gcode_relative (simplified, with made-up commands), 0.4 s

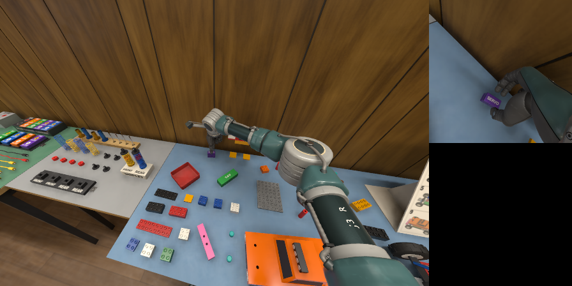R 645 140 876, -20 -4 -98, 96 18 -21, 30, tips 15 25 124, 24 70 126, 6 70 126, -10 40 66, -22 39 60. Base. Camera 136 16 1394, 72 15 -68, 21 -98 0

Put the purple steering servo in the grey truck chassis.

G91 G1 X-0.9 Y1.1 Z-20.2 A0.0 B0.0 C0.0 S30.4
